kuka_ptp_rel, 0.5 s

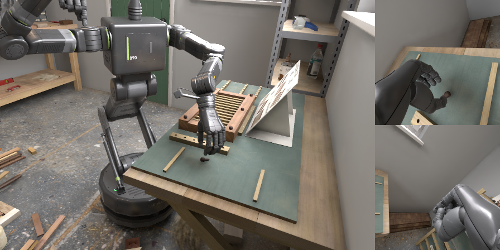R joints 99 68 -37 120 -107 96 -139, 427 -315 1234, 42 1 -91, 91 2 42, 0, tips 20 44 91, 16 58 127, 6 43 74, -10 40 66, -22 39 59. L joints 88 5 -92 52 63 -53 49, 678 -18 851, -1 -9 -100, -99 15 0, 34, tips 15 -22 124, 21 -71 125, 4 -71 125, -13 -72 122, -27 -74 109. Torso joints 239. Base. Camera 1263 -478 1333, -74 49 -47, 53 85 5

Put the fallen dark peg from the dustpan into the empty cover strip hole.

R: GRIP(68.7)
R: SET_thumb({thumb_x -3.5, thumb_y -45.4, thumb_z 14.6})
R: SET_index({index_x 0.4, index_y 29.9, index_z -4.9})
